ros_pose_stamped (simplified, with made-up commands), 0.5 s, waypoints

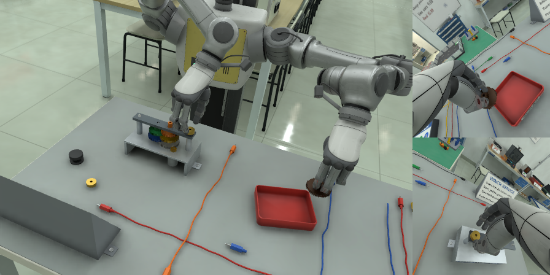R 596 64 138, 0 0 -100, 91 -42 0, 33, tips 15 26 134, 26 75 135, 7 75 135, -11 45 67. L 673 403 128, 0 0 -100, -100 10 0, 9, tips 16 -36 134, 26 -63 136, 7 -61 136, -11 -46 63. Camera 1287 244 648, -78 -15 -61, -27 96 11
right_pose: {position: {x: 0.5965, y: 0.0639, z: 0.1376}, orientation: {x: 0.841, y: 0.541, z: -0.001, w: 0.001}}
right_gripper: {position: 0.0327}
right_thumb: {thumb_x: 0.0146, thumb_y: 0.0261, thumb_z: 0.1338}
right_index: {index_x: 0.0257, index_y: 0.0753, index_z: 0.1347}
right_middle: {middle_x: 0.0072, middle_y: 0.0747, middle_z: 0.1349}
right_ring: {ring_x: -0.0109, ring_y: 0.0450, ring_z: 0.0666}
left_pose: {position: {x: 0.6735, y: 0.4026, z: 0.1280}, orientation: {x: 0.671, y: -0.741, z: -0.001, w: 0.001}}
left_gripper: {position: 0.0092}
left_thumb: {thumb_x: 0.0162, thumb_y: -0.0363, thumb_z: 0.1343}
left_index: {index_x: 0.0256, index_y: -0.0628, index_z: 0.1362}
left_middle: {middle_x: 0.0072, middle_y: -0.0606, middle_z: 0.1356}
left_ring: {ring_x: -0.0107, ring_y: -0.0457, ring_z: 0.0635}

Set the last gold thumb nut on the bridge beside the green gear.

right_pose: {position: {x: 0.6303, y: 0.0225, z: 0.1489}, orientation: {x: 0.755, y: 0.655, z: 0.002, w: 0.000}}
right_gripper: {position: 0.0313}
right_thumb: {thumb_x: 0.0149, thumb_y: 0.0272, thumb_z: 0.1343}
right_index: {index_x: 0.0256, index_y: 0.0748, index_z: 0.1354}
right_ring: {ring_x: -0.0109, ring_y: 0.0430, ring_z: 0.0706}
left_pose: {position: {x: 0.6732, y: 0.4033, z: 0.1283}, orientation: {x: 0.672, y: -0.741, z: -0.001, w: 0.001}}
left_gripper: {position: 0.0000}
left_thumb: {thumb_x: 0.0162, thumb_y: -0.0427, thumb_z: 0.1325}
left_index: {index_x: 0.0246, index_y: -0.0582, index_z: 0.1348}
left_middle: {middle_x: 0.0072, middle_y: -0.0586, middle_z: 0.1347}
left_ring: {ring_x: -0.0107, ring_y: -0.0457, ring_z: 0.0634}
